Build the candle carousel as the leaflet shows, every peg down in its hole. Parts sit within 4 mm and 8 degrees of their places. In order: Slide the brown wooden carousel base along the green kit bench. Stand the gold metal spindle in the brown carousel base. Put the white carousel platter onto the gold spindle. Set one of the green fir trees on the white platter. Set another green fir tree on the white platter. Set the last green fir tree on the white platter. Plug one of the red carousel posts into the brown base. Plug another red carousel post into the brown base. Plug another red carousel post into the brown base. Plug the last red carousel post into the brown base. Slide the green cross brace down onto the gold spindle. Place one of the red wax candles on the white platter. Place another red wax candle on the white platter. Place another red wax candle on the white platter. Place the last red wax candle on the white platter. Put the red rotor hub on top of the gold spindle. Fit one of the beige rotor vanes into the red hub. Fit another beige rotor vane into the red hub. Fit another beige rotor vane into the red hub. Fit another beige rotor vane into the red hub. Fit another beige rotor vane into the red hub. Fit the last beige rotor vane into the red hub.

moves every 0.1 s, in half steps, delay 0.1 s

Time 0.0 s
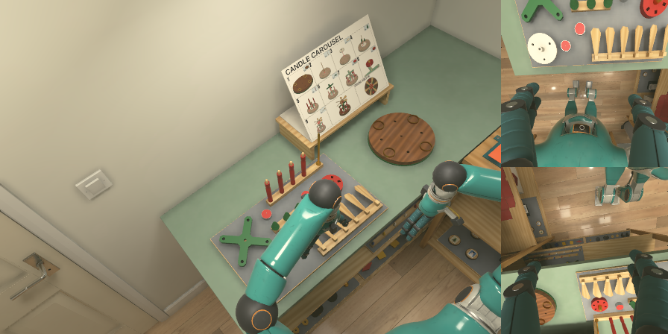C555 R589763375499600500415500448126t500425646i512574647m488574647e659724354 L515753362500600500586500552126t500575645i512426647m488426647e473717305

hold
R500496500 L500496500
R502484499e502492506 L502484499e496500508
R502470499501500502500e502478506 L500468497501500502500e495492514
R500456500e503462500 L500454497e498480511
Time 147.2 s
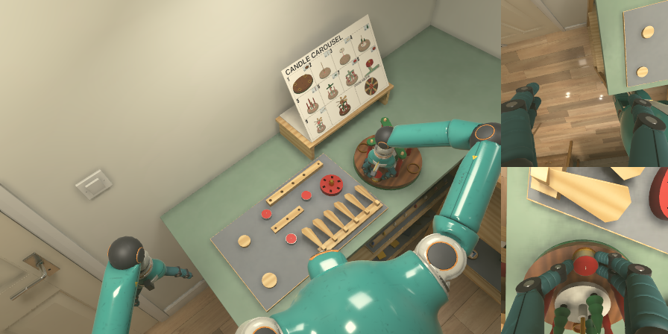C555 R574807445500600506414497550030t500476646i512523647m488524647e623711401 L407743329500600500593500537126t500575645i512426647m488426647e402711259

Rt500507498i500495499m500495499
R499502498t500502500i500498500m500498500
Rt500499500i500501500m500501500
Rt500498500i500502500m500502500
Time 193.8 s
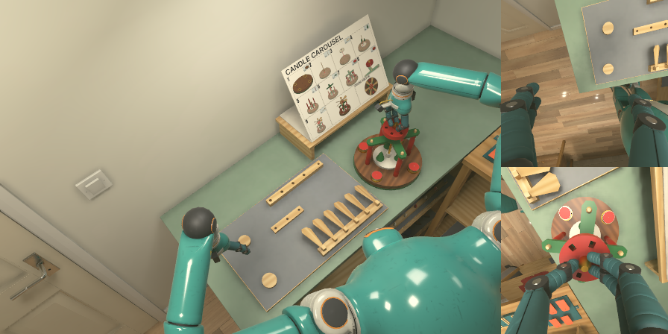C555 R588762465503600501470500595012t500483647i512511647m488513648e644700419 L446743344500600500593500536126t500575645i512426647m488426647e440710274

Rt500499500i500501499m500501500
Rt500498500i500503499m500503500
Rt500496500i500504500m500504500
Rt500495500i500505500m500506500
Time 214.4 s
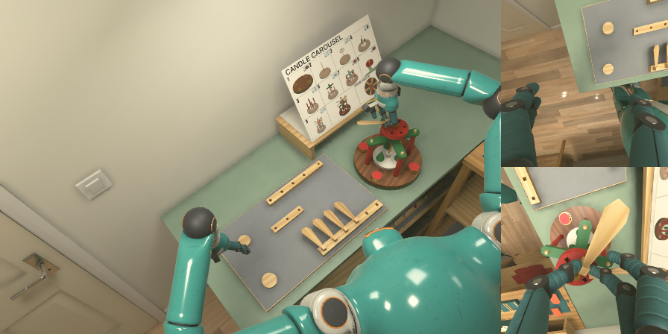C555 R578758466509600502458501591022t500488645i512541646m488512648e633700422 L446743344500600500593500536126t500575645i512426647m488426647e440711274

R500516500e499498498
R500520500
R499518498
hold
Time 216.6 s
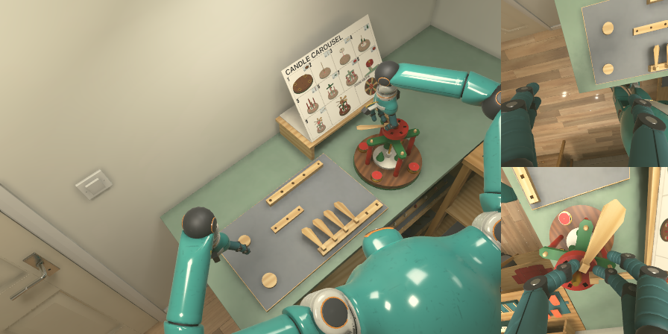C555 R578757465509600502458502591029t500484646i512541646m488519647e633699421 L446743344500600500593500536126t500575645i512426647m488426647e440710274

R477452457500508497500
R467490437500524497500
R462530426498536497500e483488498
R460552420496538495500
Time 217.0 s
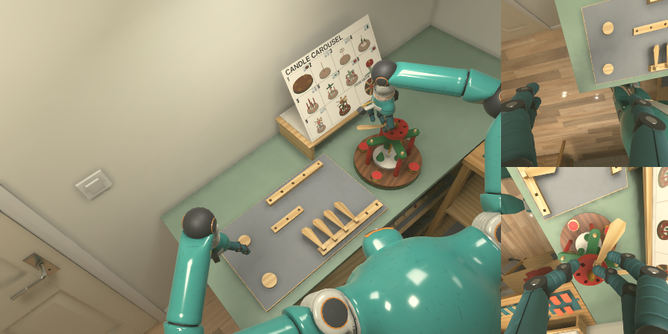C555 R571755453511599500473503596029t500484646i512541646m488519647e631694420 L446743344500600500593500536126t500575645i512426647m488426647e440711274

R458558419498534497500
R458556419499532498500
R460558420498532497500
R460558420496532498500e458504504
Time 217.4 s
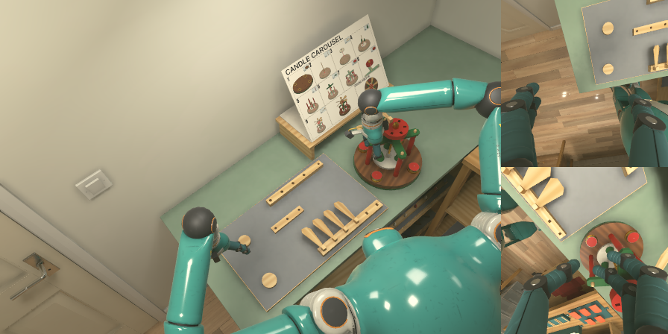C555 R563767436514599496497505600029t500484646i512541646m488519647e625695421 L446743344500600500593500536126t500575645i512426647m488426647e440711274

R458560421496532498500e455504504
R458558421496532498500e452506503
R461562419496532498500
R461558422497534500500
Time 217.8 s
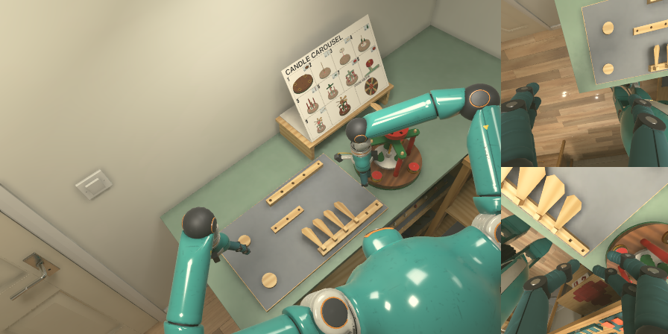C555 R553780418514598490520507598029t500484646i512541646m488519647e614696422 L446743344500600500593500536126t500575645i512426647m488426647e440711274

R460560425496534501500
R467566437496528501500
R477572453497518500500e452528503
R488564474
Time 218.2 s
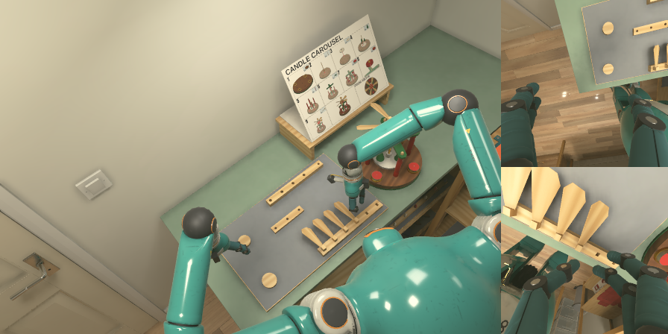C555 R546794405512598485540509591029t500484646i512541646m488519647e603702423 L446743344500600500593500536126t500575645i512426647m488426647e440710274

R494548489
R499526498
R500508500
hold
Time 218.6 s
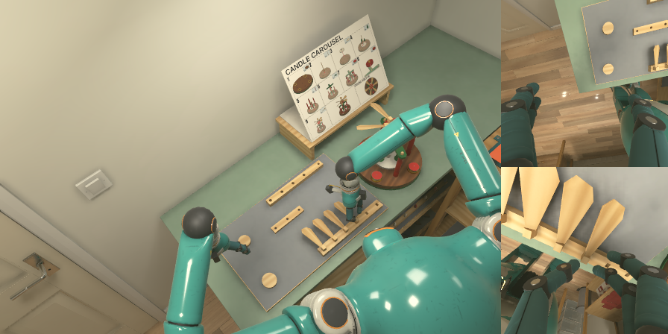C555 R545801403512598484540510591029t500484646i512541646m488519647e601705423 L446743344500600500593500536126t500575645i512426647m488426647e440710274

hold
R500514500500502500500
R501528502500504500500
R503534500
R502526499
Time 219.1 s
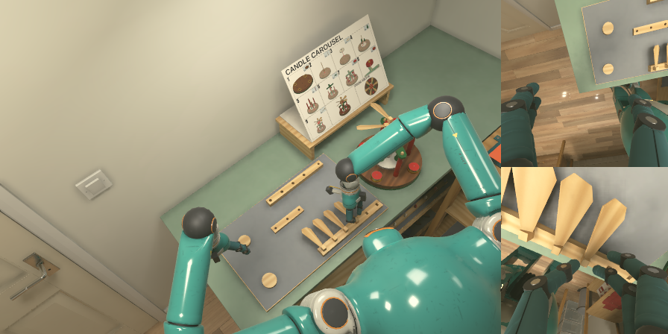C555 R546805403512598484542510590029t500484646i512541646m488519647e600708424 L446743344500600500593500536126t500575645i512426647m488426647e440710274

R500516500
hold
hold
hold
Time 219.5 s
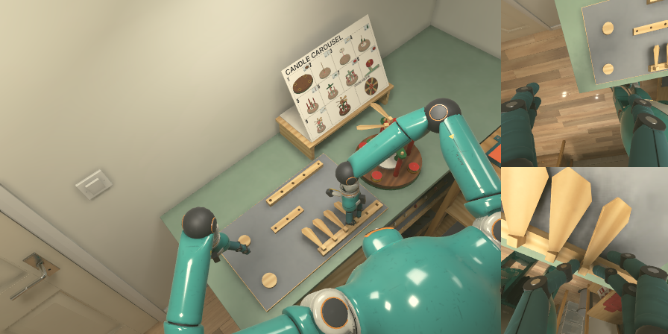C555 R546808403512598484542509590028t500485646i512541646m488519647e599709424 L446743344500600500593500536126t500575645i512426647m488426647e440710274

Rt500501499m500497500
hold
Rt500501500
Rm500497500
Rm500496500
hold
Rm500496500
